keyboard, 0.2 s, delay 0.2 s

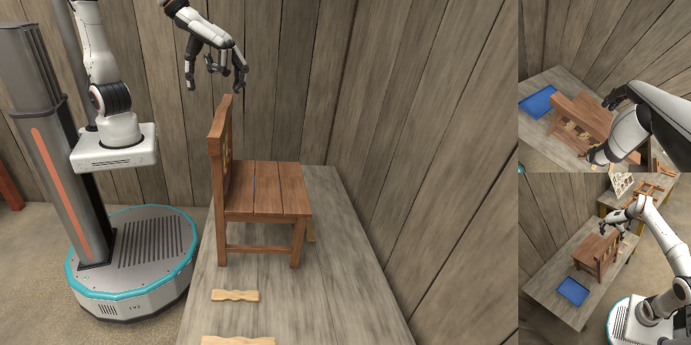R -120 200 777, -2 100 1, 100 2 9, 106, tips 22 2 177, 34 128 178, 9 131 178, -14 57 94, -30 55 85. Base. Camera 780, 2 53 85, 100 -4 0

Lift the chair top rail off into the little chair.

> d1 f9 x34 thumb 0 6 0 index 0 -7 0 middle 0 -8 0
